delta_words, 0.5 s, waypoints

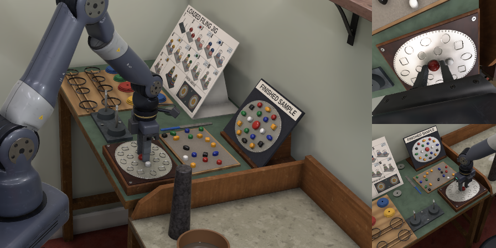R -61 919 1538, 0 100 0, 39 0 -92, 32. Camera 972, 3 47 88, 100 -7 0

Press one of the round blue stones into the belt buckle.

R right 60 up 15 away 32
